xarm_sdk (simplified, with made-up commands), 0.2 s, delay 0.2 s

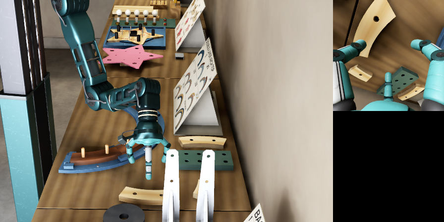R 404 -295 940, 1 2 -100, -19 98 2, 101, tips 0 -59 153, 51 30 152, -50 29 152. Base. Camera 635 -1575 1788, -12 88 -45, 99 15 2
arm.set_servo_cartesian([404.3, -294.5, 939.8, 179.1, 0.6, -169.0])
arm.set_gripper_position(579)
arm.move_thumb(0.0, -58.6, 152.8)
arm.move_index(51.1, 29.5, 152.4)
arm.move_middle(-50.4, 29.1, 152.0)
base.move(0.0, 0.0, 0.0)

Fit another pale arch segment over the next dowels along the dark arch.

arm.set_servo_cartesian([413.5, -344.3, 905.5, 180.0, 0.1, -175.0])
arm.move_thumb(0.0, -58.6, 152.9)
arm.move_index(51.2, 29.9, 152.4)
arm.move_middle(-50.7, 29.2, 152.0)
base.move(-0.1, 0.0, 0.0)
